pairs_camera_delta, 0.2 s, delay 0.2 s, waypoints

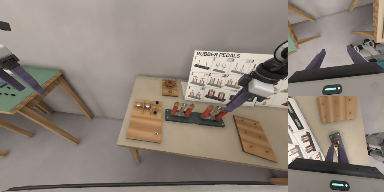R 394 50 440, 0 66 75, -58 61 -54, 15. L -459 -27 386, 0 66 75, 98 15 -13, 92. Base. Head -1 48. Camera 499, 0 -67 -75

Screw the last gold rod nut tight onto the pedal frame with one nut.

R: position x=+0 y=+2 z=+2 rotation rx=+0.0 ry=+35.6 rz=+40.4 grip=-15 | L: position x=+1 y=+1 z=+1 rotation rx=-0.2 ry=+0.1 rz=+0.4 | base forward=+0 left=+0 turn_left=+0.0 | head pan=+0.4 tilt=+0.1
